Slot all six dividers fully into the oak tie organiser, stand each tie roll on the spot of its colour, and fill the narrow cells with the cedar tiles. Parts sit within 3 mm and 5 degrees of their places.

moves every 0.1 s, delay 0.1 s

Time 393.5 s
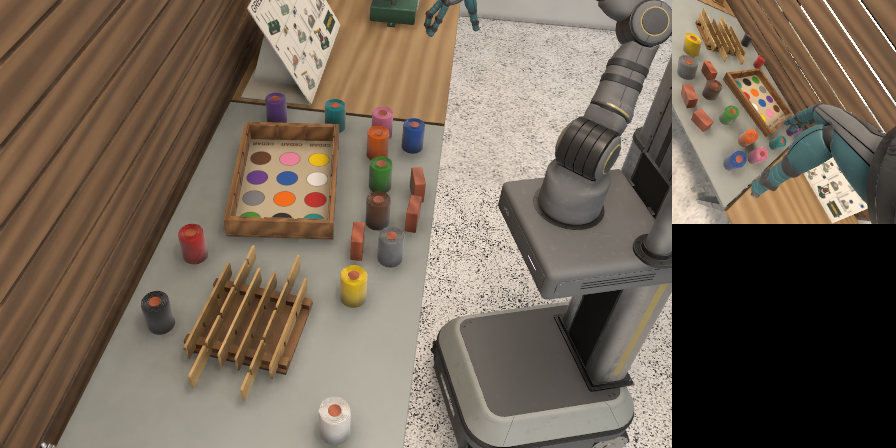C545 R560684579500600500401500483081t513490603i518589604m503590605e651671559

hold
R499497500
R499490500e500491500
R499481500e500482500
R500473500e500474500
R500470500e499472499
R500471500e499473499
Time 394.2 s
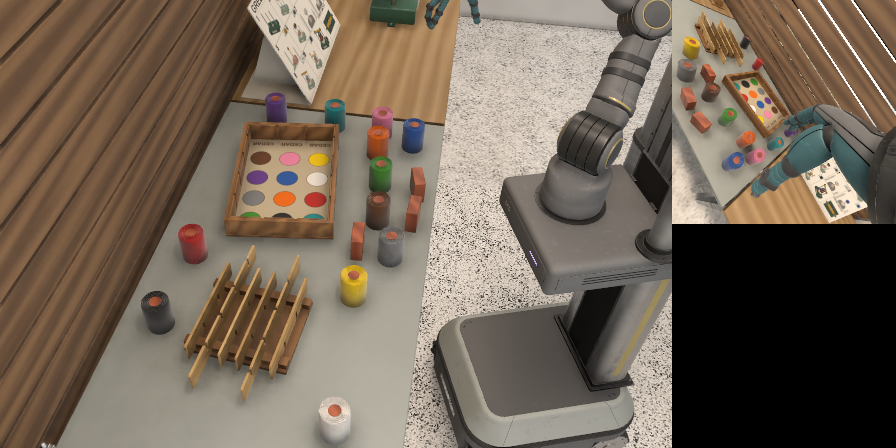C545 R560679579500600500401500483081t513490603i518589604m503590605e650666559

R499475500e500475500
R499484500e502479501
hold
hold
hold
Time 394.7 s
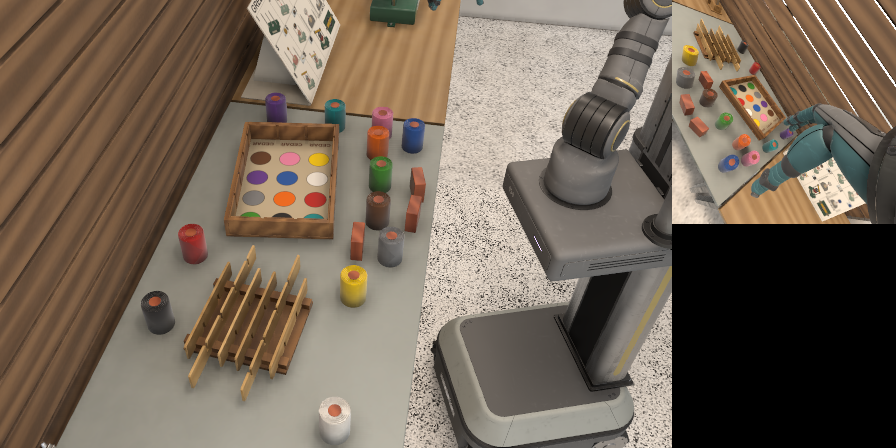C545 R560669579500600500401500483081t513490603i518589604m503590605e651656559

hold
hold
R500503499t500502501i500498501m500497500
R500505500t500508501i500492501m500492500
R500505500t500511501i500489501m500488500
Rt500512500i500488500m500488500
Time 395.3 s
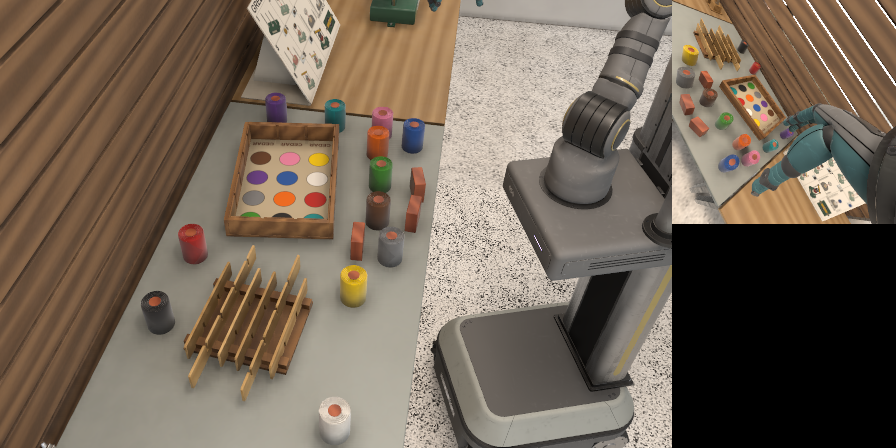C545 R560671579500600500401500483078t513494604i518584606m503585605e651657559

Rt500512500i500489500m500488500
Rt500512500i500489500m500488500
Rt500513500i500488500m500488500
Rt500513500i500489500m500488500
R498499499t500511500i500488500m500488500
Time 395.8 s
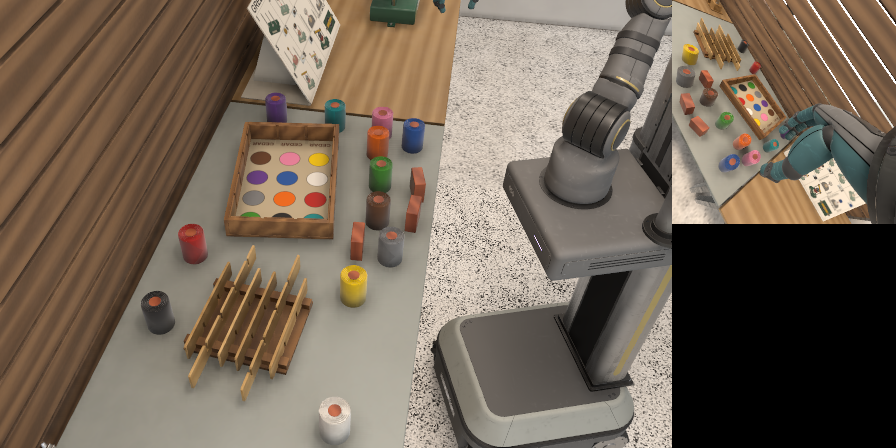C545 R560671579500600500401500483046t513510605i518568606m503568605e651657559

R494496495501501500500t500510500i500488500m500488500
R486491487503503500500t500510500i500494500m500495500
R477485475505506500500t500503500i500494500m500494500
R466481462507508501500t500504500e482479483
R457479448508509503500t500502499i500496499m500498499e477475477
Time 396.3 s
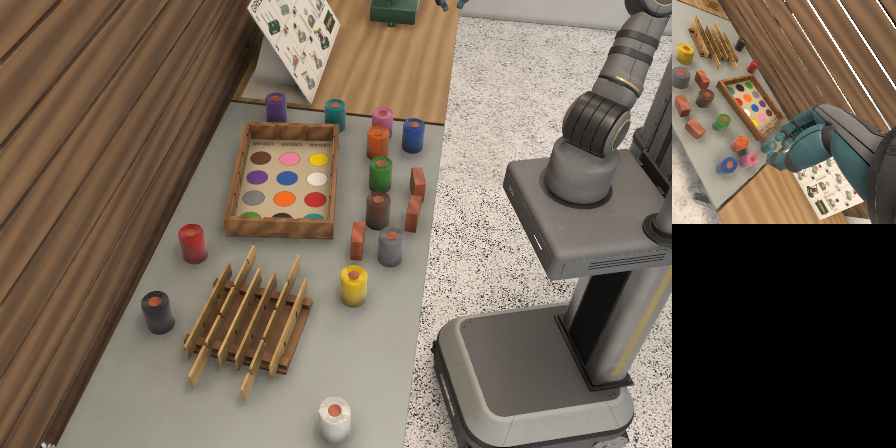C545 R557668576500600503401500486018t513525605i518554606m503555605e649654557

R448480433508509504500t501511497i500492497m500496498e471473471
R443484417508508506500t500502499i500498499m500499499e467470462
R439494400507507507500t501507498i500496499m500497499e462471456
R440507385506505508500t501509497i499495498m500496499e460475449
R444523372504502508500i499494498e458480444
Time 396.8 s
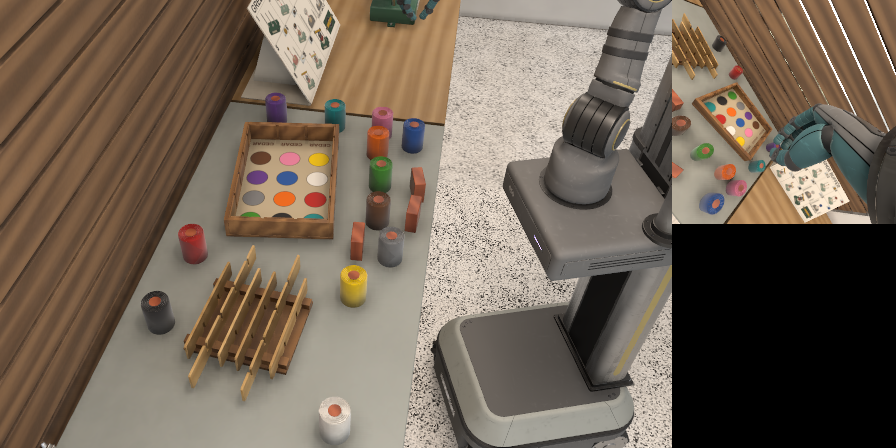C545 R534661546496599515400496499007t513530603i518548604m503551604e636642544

R453541364501499507500t500506498i500496499
R465558361498497506500t499491503i501507502m500504502
R479574363495495503500
R494586370493494500500i500506502
R508593383492494497500
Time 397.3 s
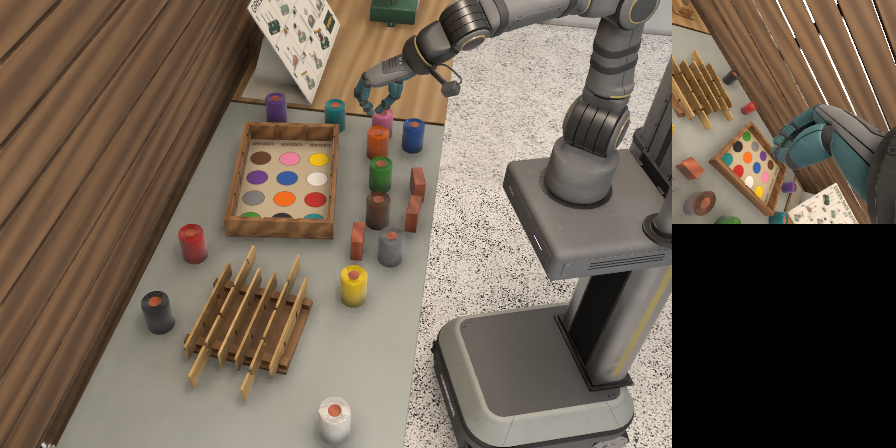C545 R514682484487598516401487498009t513529604i518550605m503551605e614637512

R520593398491494495500
R527589416491495493500e479519456
R530579434491496492500e482518465
R529566451493498492500e486516473
R524548467494499494500e491512480
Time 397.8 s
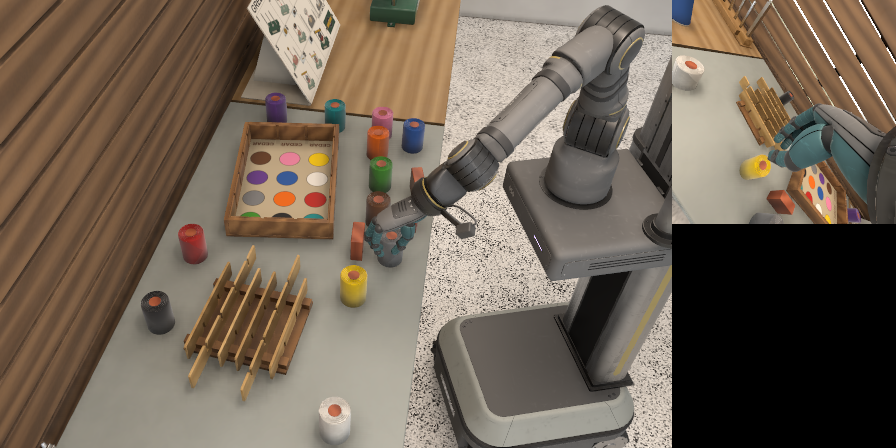C545 R522717446494600505400494492012t513527604i518552606m503552605e606643495

R516530480497499496500
R508514491
R502504498499500499500
hold
hold
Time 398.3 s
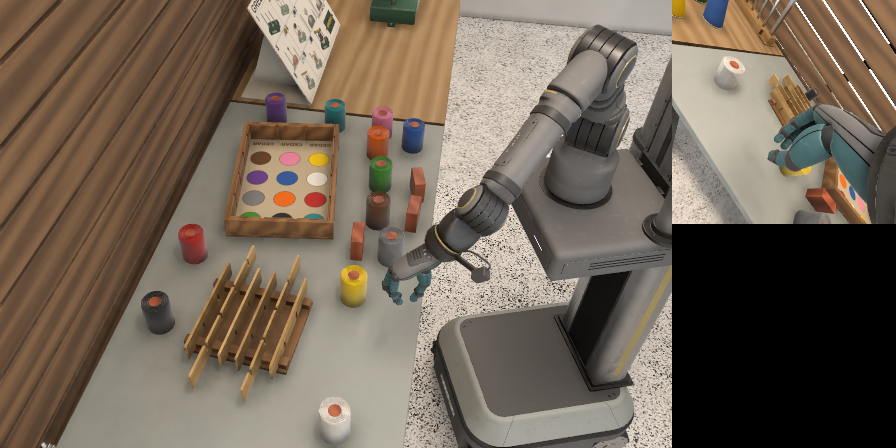C545 R529731436500600500400500491012t513527604i518552606m503552605e604647490

hold
hold
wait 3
B504502497
R500500501 B514507488
B529514476
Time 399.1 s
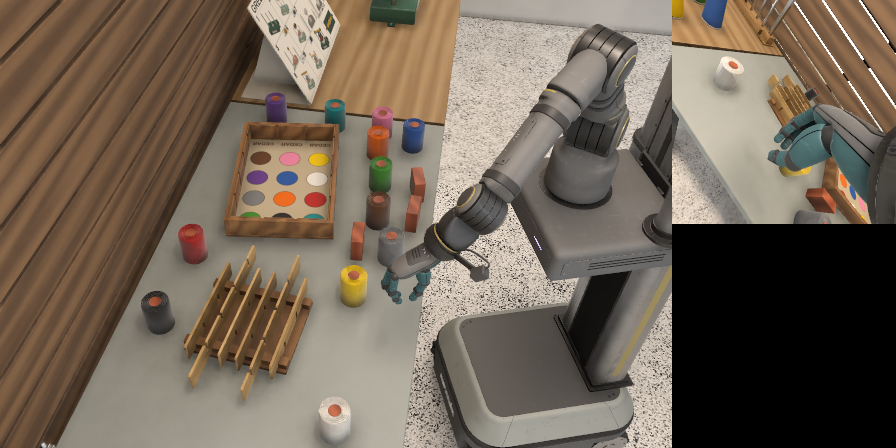C545 R528731436500600500400500492012t513527604i518552606m503552605e604647490

B543520465
B550524459
B550524459
B543520464
B531514474
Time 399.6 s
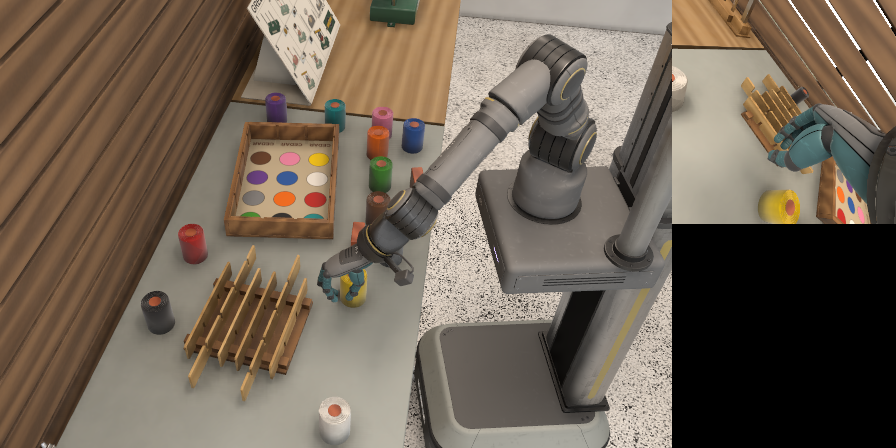C545 R495731438500600500400500506012t513527604i518552606m503552605e577647481

B516507487
hold
B500500500
R500499501 B501501498
B503502497
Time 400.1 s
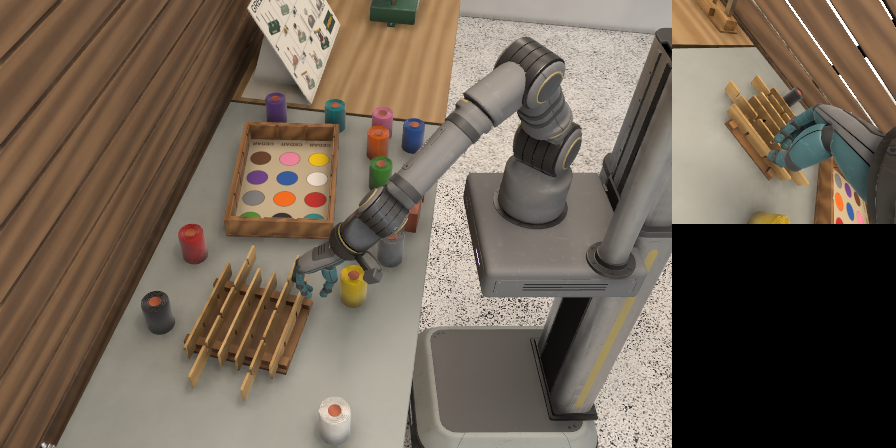C545 R490731439500600500400500508012t513527604i518552606m503552605e573647480

B505503496
B505503496
B506503495
B507503495
B508504494
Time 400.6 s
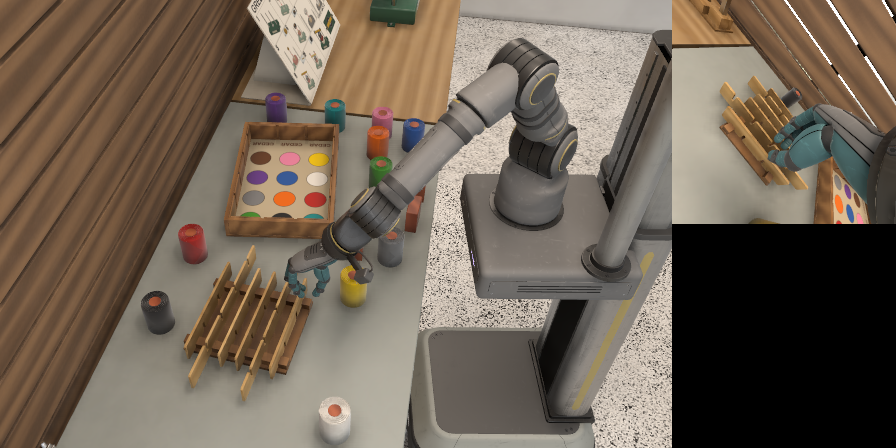C545 R486731440500600500400500510012t513527604i518552606m503552605e569647479

B508504493
B509504492
B509505492
B510505492
B510505492
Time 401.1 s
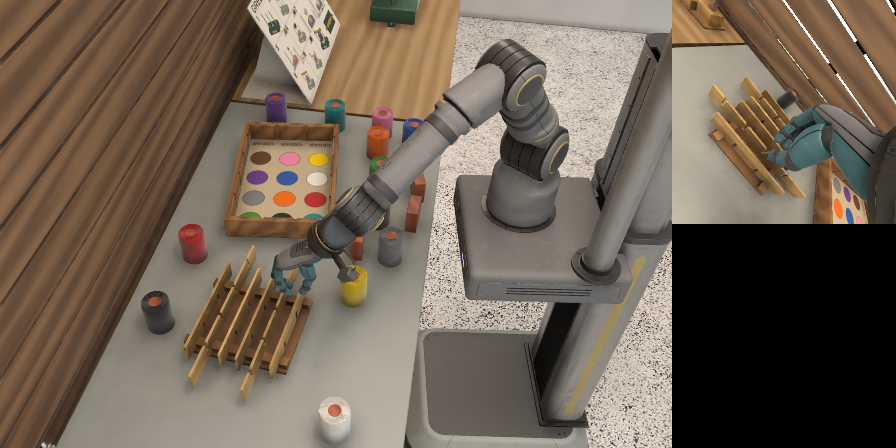C545 R480731441500600500401500512012t513527604i518552606m503552605e565647478

B511505491
B510505491
B510505491
B510505492
B511506492
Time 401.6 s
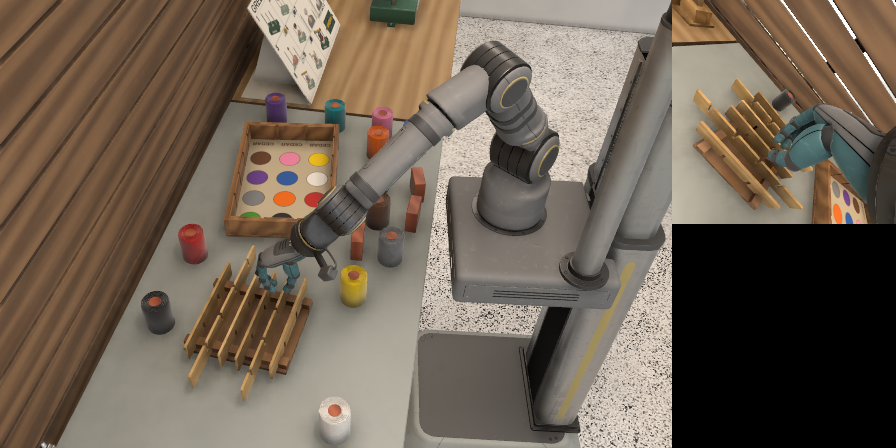C545 R472731442500600500401500515012t513527604i518552606m503552605e558647477

B510505492
B510505492
B509504492
B509505493
B508504493
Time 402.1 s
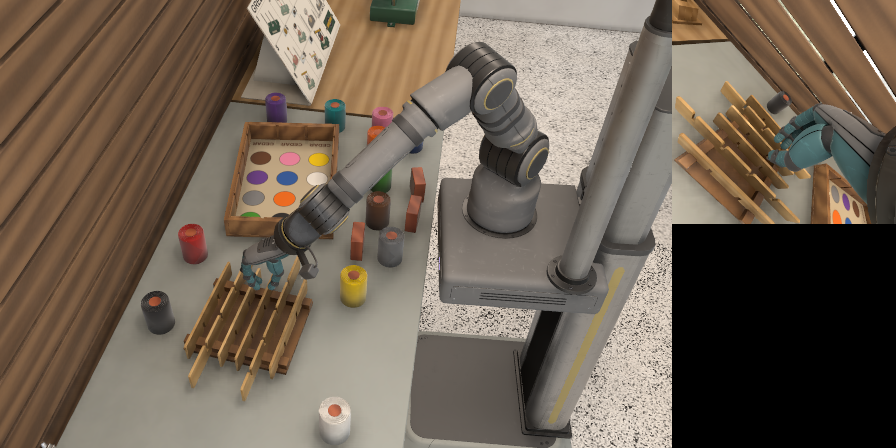C545 R466731443500600500402500518012t513527604i518552606m503552605e554647476

B507504494
B506503495
B505503496
B505502496
B504502496
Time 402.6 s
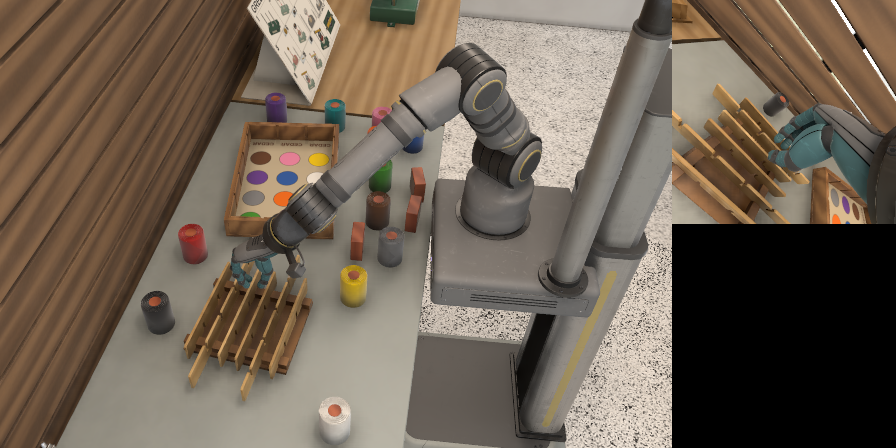C545 R462731444500600500402500520012t513527604i518552606m503552605e550647475

hold
B501501499
hold
hold
B501500499
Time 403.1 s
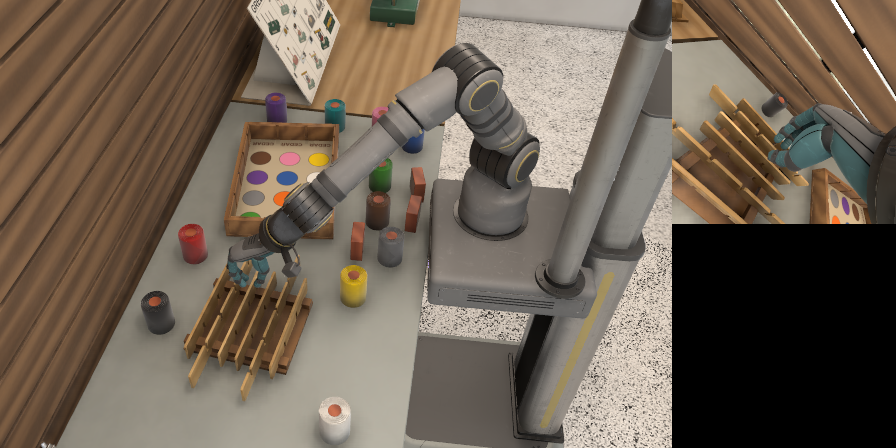C545 R461731445500600500402500520012t513527604i518552606m503552605e548647475

hold
B502501498
B502501498
B503502498
B503501498
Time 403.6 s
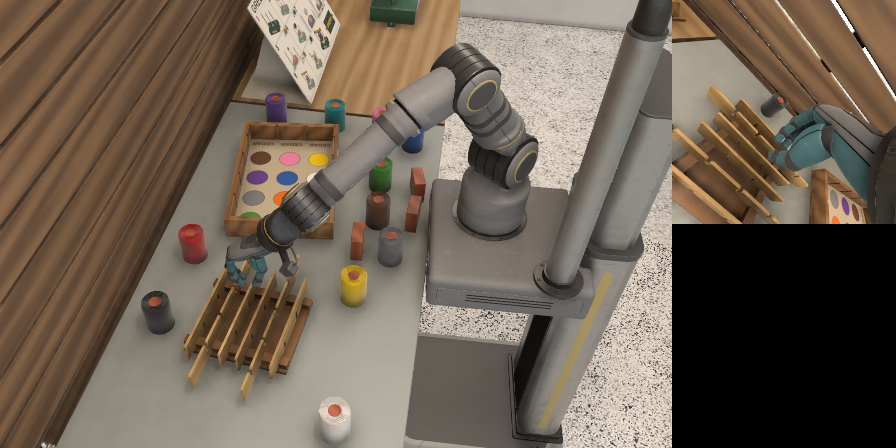C545 R460731445500600500402500521012t513527604i518552606m503552605e547647475

B503502497
B503502497
B504502497
B505502497
B505502496
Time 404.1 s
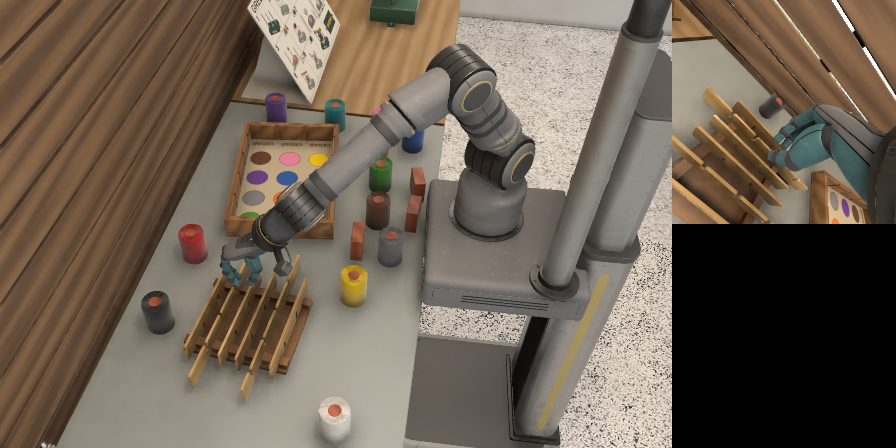C545 R457731446500600500402500522012t513527604i518552606m503552605e545647475

B505502496
B505502496
B505503496
B505503496
B505503495
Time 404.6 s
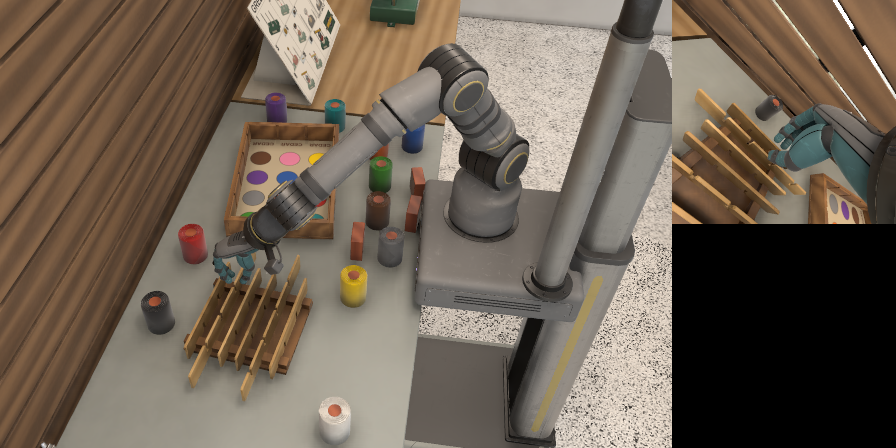C545 R454731447500600500403500523012t513527604i518552606m503552605e543647475

B505503495
B505503495
B505502496
B505502496
B505502496
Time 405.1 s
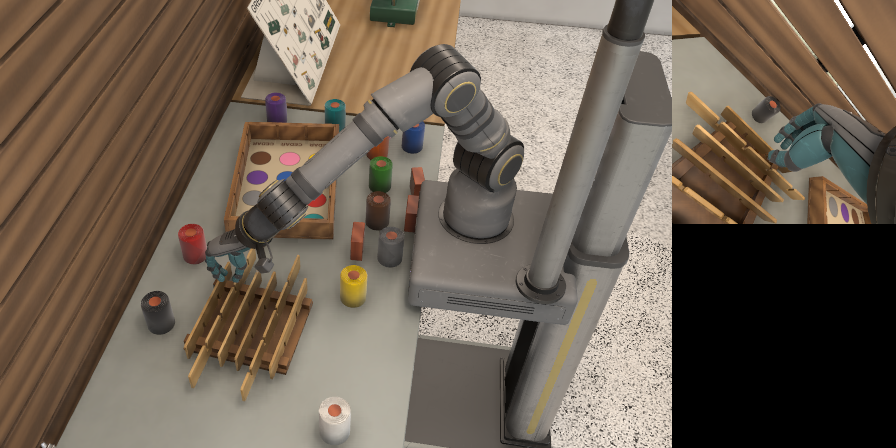C545 R450731448500600500403500525012t513527604i518552606m503552605e539647474

B505503496
B505503496
B504502497
B504502497
B504502497
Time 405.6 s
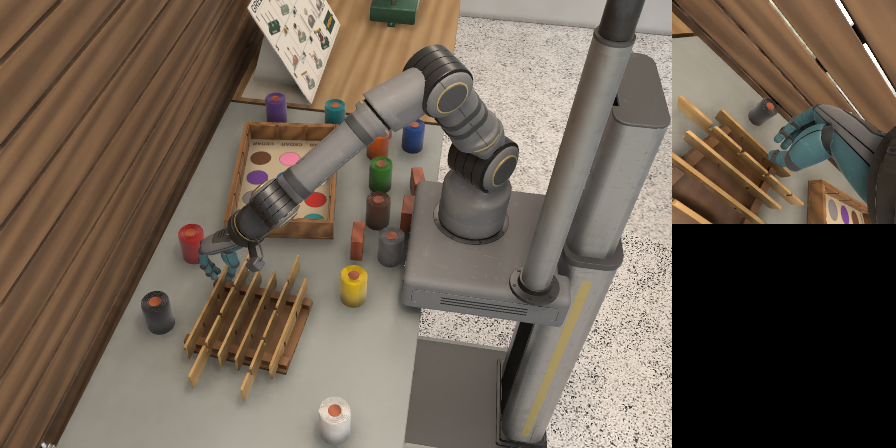C545 R448731449500600500403500526012t513527604i518552606m503552605e537647474

B503502497
B503501497
hold
B502501498
B502501499
